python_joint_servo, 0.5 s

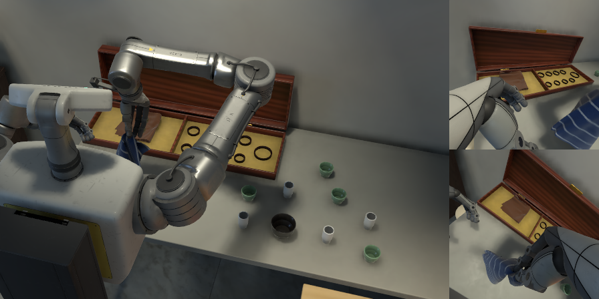R joints 92 37 -66 113 -92 95 -86, 414 21 288, -42 0 -91, 91 0 -42, 0, tips 17 43 134, 26 53 135, 7 54 135, -11 52 132. L joints 74 94 -116 141 0 -13 134, 431 202 179, -19 -64 -75, -98 11 15, 67, tips 12 -9 134, 25 -92 136, 6 -92 136, -11 -93 132. Torso joints 740. Base. Camera -617 -496 1382, 68 16 -72, 24 -97 2
right.servo_j([1.605, 0.643, -1.160, 1.972, -1.610, 1.666, -1.493])
right.gripper.move(0.000)
right.move_thumb(0.017, 0.043, 0.134)
right.move_index(0.026, 0.053, 0.135)
right.move_middle(0.007, 0.054, 0.135)
right.move_ring(-0.011, 0.052, 0.132)
left.servo_j([1.295, 1.644, -2.021, 2.454, 0.001, -0.232, 2.338])
left.gripper.move(0.067)
left.move_thumb(0.012, -0.009, 0.134)
left.move_index(0.025, -0.092, 0.136)
left.move_middle(0.006, -0.092, 0.136)
left.move_ring(-0.011, -0.093, 0.132)
torso.move(0.740)
base.move(0.000, 0.000, 0.000)

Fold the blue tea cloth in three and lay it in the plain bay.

right.move_thumb(0.022, 0.078, 0.115)
right.move_index(0.018, 0.031, 0.124)
right.move_middle(0.005, 0.044, 0.129)
left.servo_j([0.441, 1.477, -1.202, 2.303, -0.419, -0.074, 2.626])
left.move_index(0.025, -0.093, 0.136)
